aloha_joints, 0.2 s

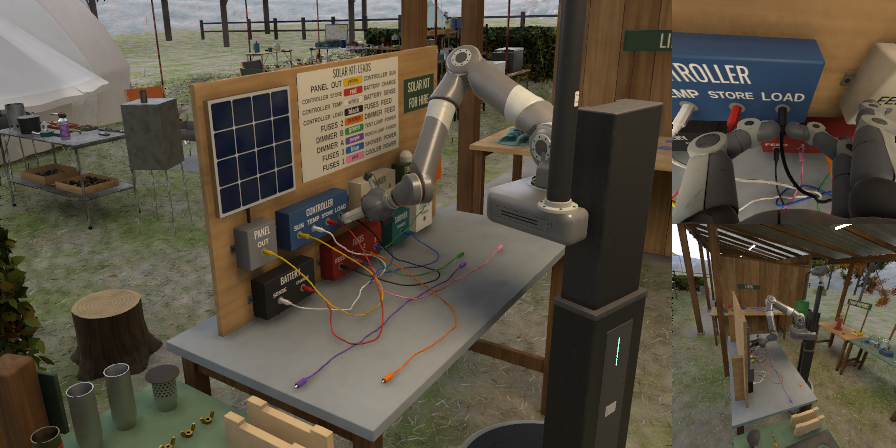R joints 8 60 47 132 45 -86 74, 585 295 221, 85 26 -46, 29 -96 0, 5, tips 0 -17 158, 30 105 172, 0 12 161, -30 94 177. Torso joints 897. Base. Camera -923 1365 851, 78 -53 -33, -57 -82 -4
[0.133, 1.044, 0.812, 2.297, 0.791, -1.501, 1.293, 0.04, 0.000, -0.017, 0.158, 0.030, 0.105, 0.172, 0.000, 0.012, 0.161, -0.030, 0.094, 0.177, 0.897, 0.000, 0.000, 0.000]

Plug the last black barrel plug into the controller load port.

[0.132, 1.047, 0.808, 2.279, 0.785, -1.489, 1.284, 0.00, 0.000, -0.002, 0.149, 0.030, 0.108, 0.170, 0.000, -0.012, 0.144, -0.030, 0.094, 0.177, 0.897, 0.000, 0.000, 0.000]
